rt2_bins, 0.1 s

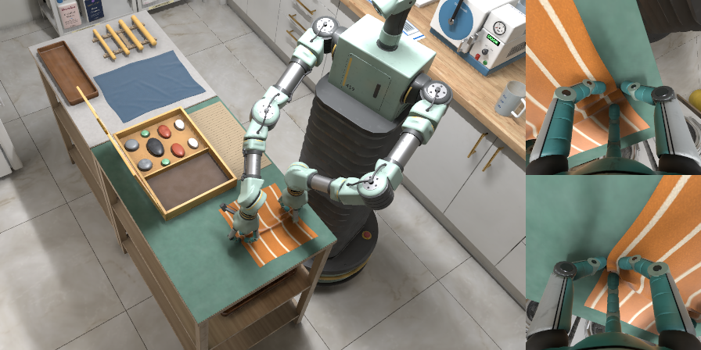R 624 -46 14, 8 -3 -100, -95 28 -9, 20, tips 0 -20 146, 15 8 144, -15 8 144. L 414 17 14, -8 2 -100, -96 25 8, 32, tips 0 21 146, 18 -11 145, -27 -14 144. Base. Camera 1332 480 1604, -49 -33 -81, -65 75 9

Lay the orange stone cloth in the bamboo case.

0 127 128 128 128 128 128 221 128 129 128 128 128 128 129 128 128 128 128 128 128 128 128 197 128 127 128 128 128 128 128 128 128 128 128 128
